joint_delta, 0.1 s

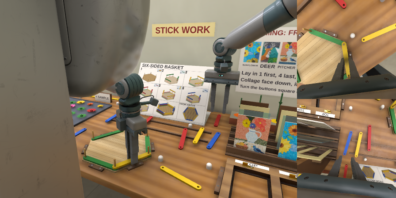R joints 94 45 -125 98 88 -58 -116, 592 -316 121, 0 0 -100, 19 98 0, 36. L joints 59 10 -110 120 51 -86 74, 307 -26 25, 0 0 -100, -67 -74 0, 17. Torso joints 805. Base. Camera -237 -238 440, 91 25 -32, 26 -96 -1

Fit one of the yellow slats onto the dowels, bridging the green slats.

L500500500499501500499511 B500500500
